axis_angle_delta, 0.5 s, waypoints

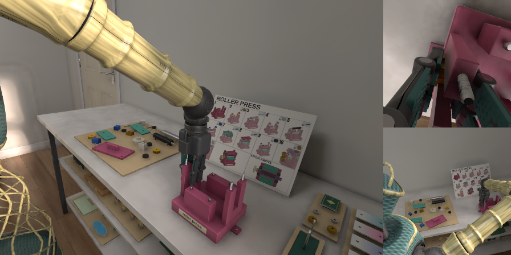R 814 -359 89, 0 0 -100, 51 -86 0, 21. Base. Camera 634 -856 442, 30 89 -35, 95 -29 7

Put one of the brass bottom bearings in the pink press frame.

position: 0.0 0.1 -0.2; rotation: 0.71 -0.01 0.70 0.1; gripper: 3.6
base: 0.0 0.0 0.0
